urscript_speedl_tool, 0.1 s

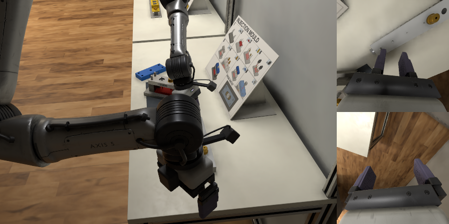R 19 463 349, 9 100 3, 63 -3 -77, 94. L 56 638 826, 24 96 -17, -57 0 -82, 33. Base. Camera 738, -3 61 79, 100 4 0

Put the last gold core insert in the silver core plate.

speedl(in_tool([0.000, 0.000, 0.000, 0.00, 0.00, 0.00]), a=5) # right
rq_move(0) # right
speedl(in_tool([0.165, 0.130, 0.073, -0.20, 0.00, 0.58]), a=5) # left
rq_move(165) # left
set_base([0.000, 0.000, 0.00])
